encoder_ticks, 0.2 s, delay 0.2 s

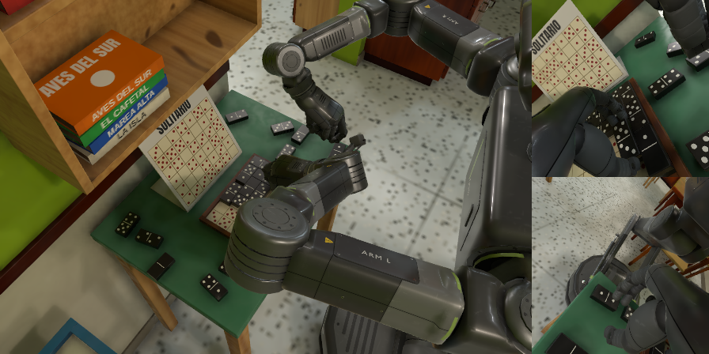R joints 92 43 -89 96 116 -106 -119, 400 -211 69, 0 0 -100, -100 9 0, 36, tips 15 21 124, 24 72 126, 7 73 126, -10 40 66, -22 39 60. L joints 109 6 -120 117 37 -73 115, 443 -60 32, 15 -4 -99, -96 25 -16, 51, tips 15 -11 124, 24 -77 125, 6 -77 125, -10 -43 56, -22 -41 51. Torso joints 186. Base. Camera 301 473 877, 19 -53 -83, -94 -34 0
3091,2541,1038,3142,3369,844,699,36,15,21,124,24,72,126,7,73,126,-10,40,66,-22,39,60,3282,2121,685,3374,2467,1219,3356,51,15,-11,124,24,-77,125,6,-77,125,-10,-43,56,-22,-41,51,186,0,0,2048

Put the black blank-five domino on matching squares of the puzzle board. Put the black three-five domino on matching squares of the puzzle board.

3057,2590,1024,3256,3349,902,745,36,15,21,125,24,72,126,7,73,126,-10,40,66,-21,39,60,3257,2140,719,3378,2462,1195,3321,55,15,-9,124,24,-79,125,6,-78,125,-10,-43,55,-21,-41,52,185,0,0,2048
